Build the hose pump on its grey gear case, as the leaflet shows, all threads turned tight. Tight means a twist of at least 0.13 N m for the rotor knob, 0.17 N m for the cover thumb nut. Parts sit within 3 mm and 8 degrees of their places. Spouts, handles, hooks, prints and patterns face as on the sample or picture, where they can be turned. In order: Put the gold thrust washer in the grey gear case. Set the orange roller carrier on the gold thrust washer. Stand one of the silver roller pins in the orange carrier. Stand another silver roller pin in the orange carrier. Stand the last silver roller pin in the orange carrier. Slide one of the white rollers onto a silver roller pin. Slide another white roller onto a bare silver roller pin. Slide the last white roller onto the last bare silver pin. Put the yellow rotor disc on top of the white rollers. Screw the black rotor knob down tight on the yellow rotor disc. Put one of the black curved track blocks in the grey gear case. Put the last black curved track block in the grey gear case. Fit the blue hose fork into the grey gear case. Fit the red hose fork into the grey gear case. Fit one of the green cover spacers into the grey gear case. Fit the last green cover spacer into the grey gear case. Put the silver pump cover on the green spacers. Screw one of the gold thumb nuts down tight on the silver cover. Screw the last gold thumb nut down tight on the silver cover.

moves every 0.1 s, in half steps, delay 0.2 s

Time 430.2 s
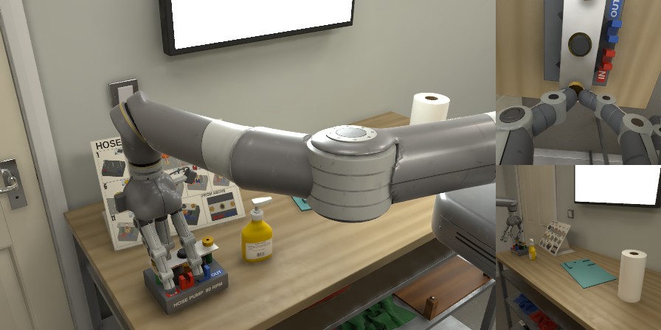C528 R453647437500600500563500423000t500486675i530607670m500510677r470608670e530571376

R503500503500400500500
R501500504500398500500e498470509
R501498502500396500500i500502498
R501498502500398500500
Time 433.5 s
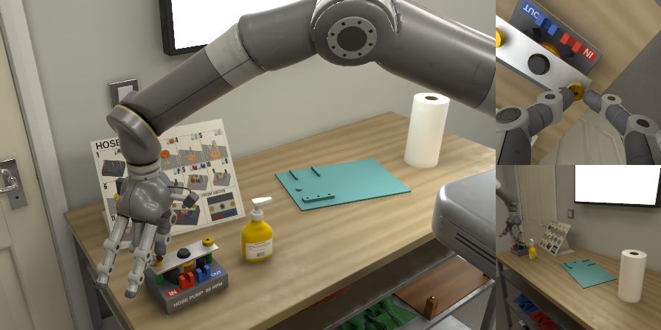C528 R452647437500600500462500408010t500482676i530622659m500516678r470624657e533530407

R500500500500522500500t500505500i500503497m500495500
R498500501500554500500t500505500m500499500
R499502502500588500500t500503499i500503497m500495498r500500501e495516472
R499502502500602500500t500507496i500500499m500487494r500496504
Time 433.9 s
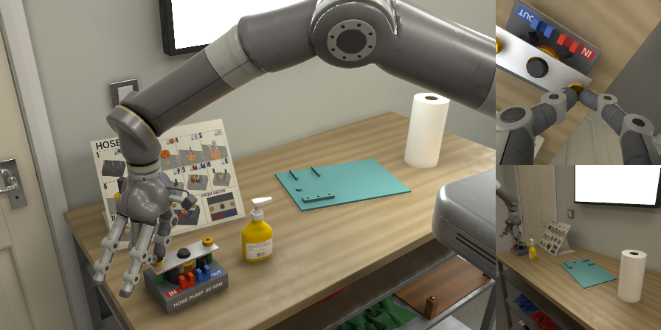C528 R452648438500600500452500412001t500487676i530621660m500511679r470624657e533531407

R498502501500604500500t500511494i500496503m500479490r500493506
R501502502500602500500t500513493i500494505m500479489r500493506e497522466
R501502502500602500500t500513494i500495504r500492506
R501502502502604499500i500496503r500492506
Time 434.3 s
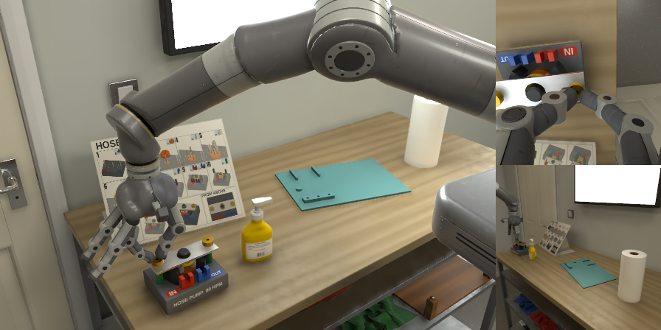C528 R452648438500600500406500467001t500487676i530617664m500511679r470621660e532534401

R502502501502604499500i500496502r500492506
R502502501500602500500i500497502r500492505e497528468
R502502501500604500500i500498501r500492505
R504502501502604499500i500495503r500492504
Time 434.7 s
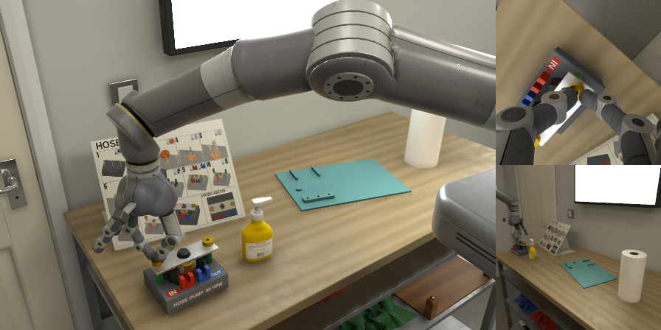C528 R452648439500600500410500544001t500487676i530610669m500511678r470612667e531539395

R504500501502602499500r500493504
R504500501500604500500i500495503r500493503e497532474
R504502499500604500500i500496502r500494503
R504502499500604500500
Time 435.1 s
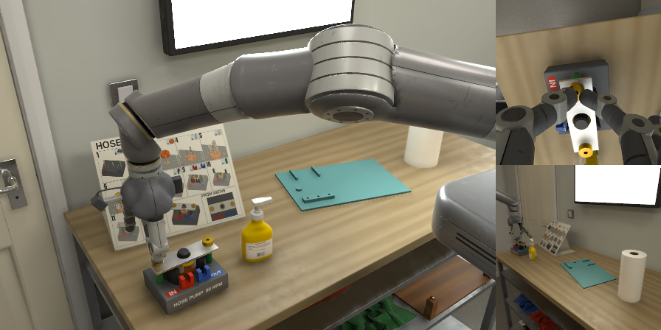C528 R452648439500600500468500595001t500487676i530605672m500511678r470602673e530545389

R504502499500604500500i500498501r500497501e500536475
R503500497499602498500i500497501
R503500497499602498500
R503500497500604500500
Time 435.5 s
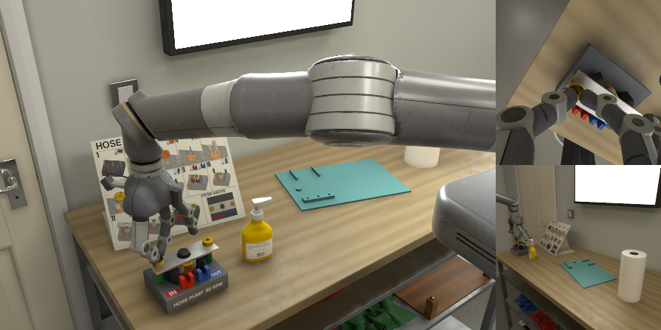C528 R453648439499600500547501589001t500487676i530601674m500511678r470596676e530552383

R503500497500604500500i500496501e501540481
R501500496499602498500
R501500496499602498500
R501500496500604500500
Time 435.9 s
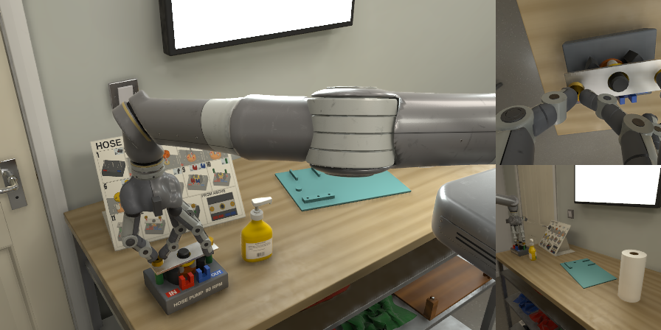C528 R453648439500600500596500529001t500487676i530597675m500511678r470595676e530560379

R499500496500604500500e502536491
R499500496500604500500
R499500498500596500500
R499500498500558500500
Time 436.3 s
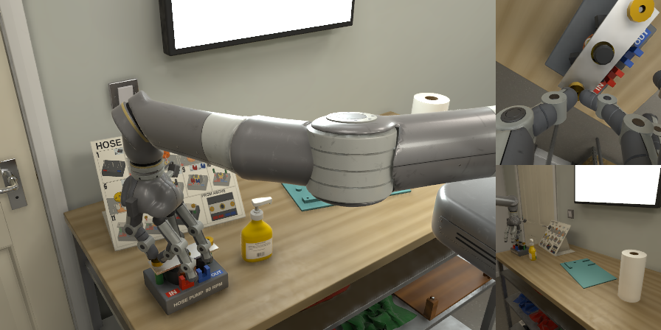C528 R453648438500600500588500452001t500487676i530595676m500511678r470595676e530568377

R500500500500520500500
R500500500
hold
hold
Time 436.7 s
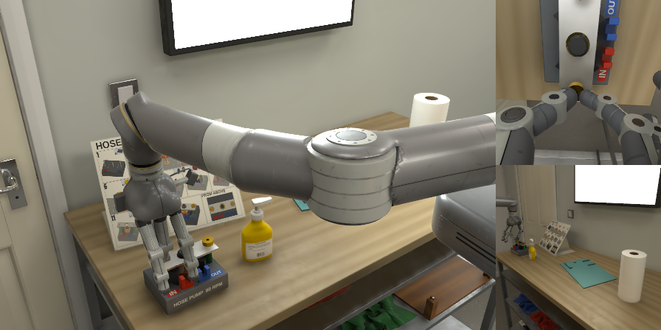C528 R453648438500600501556501417001t500487676i530595676m500511678r470595676e530572376

R500496500498494499500t500509496i500508497m500485493r500508497e497502503
R500494500498490499500t500501498i500516491m500496497r500520489
R500494500500488500500t500496500i500522487m500504500r500522487
R500494500501478502500t500495500m500505500r500516489
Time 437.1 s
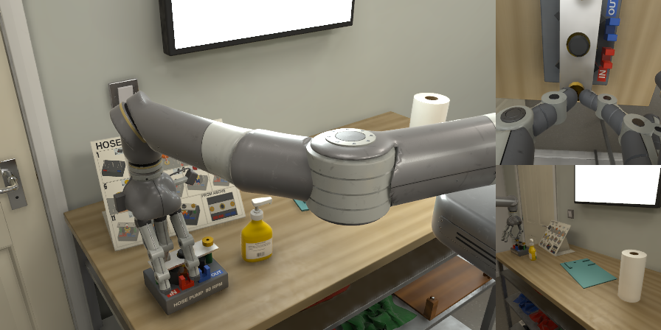C528 R453648438500600500559499419001t500487676i530599674m500511678r470600674e530572377

R502498501500444500500i500513490r500512490
R503500503500412500500t500498500i500509493r500505495
R503498503500398500500r500508493e498466507
R503498503500396500500r500508493
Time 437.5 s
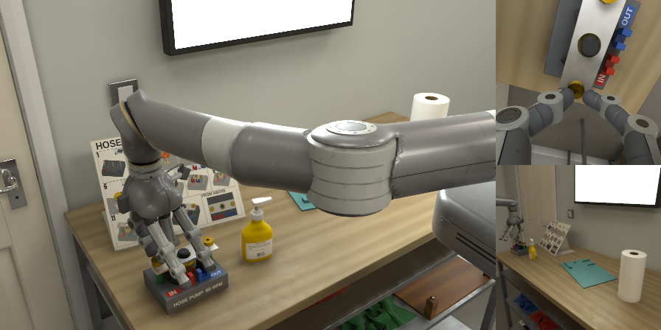C528 R453647438500600500581500442010t500482676i530620661m500515678r470619662e530569377

R501500502500394500500r500505496
R499500502500394500500e501468510
R499498502500396500500
R501500502500396500500
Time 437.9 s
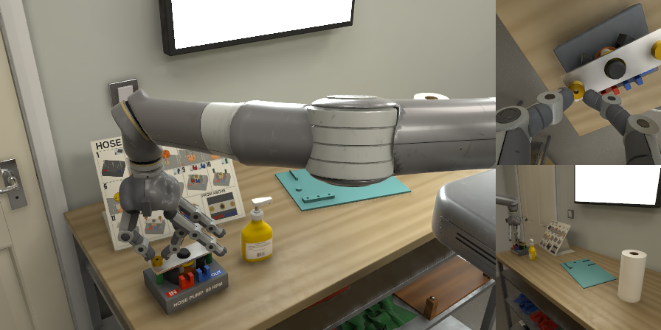C528 R453647438500600500598500518010t500482676i530625657m500516678r470625657e530561379

R499498502500396500500
R499498502500396500500e500470516
R499498502500396500500
R500500500500396500500
